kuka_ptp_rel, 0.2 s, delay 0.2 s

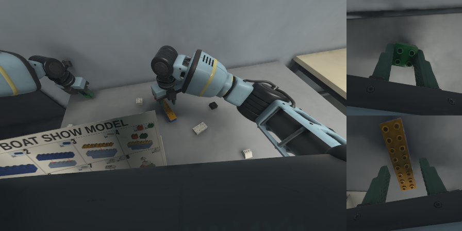R joints 97 9 -71 84 67 -103 44, 514 -3 78, -1 0 -100, 42 -91 0, 47. L joints 124 46 -124 67 104 -52 10, 646 424 33, 24 -3 -97, -12 -99 0, 31. Torso joints 392. Base. Head -4 58. Camera 188 -4 501, 53 -4 -85, -7 -100 0

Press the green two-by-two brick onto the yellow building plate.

R: PTP_REL {A1 0.27, A2 5.88, A3 1.21, A4 1.71, A5 0.85, A6 -0.02, A7 -4.17}
R: GRIP(49.9)
L: PTP_REL {A1 4.18, A2 -2.11, A3 -0.97, A4 7.12, A5 -3.15, A6 -1.96, A7 12.78}
L: GRIP(0.0)
SET_torso({t1 -2.5})
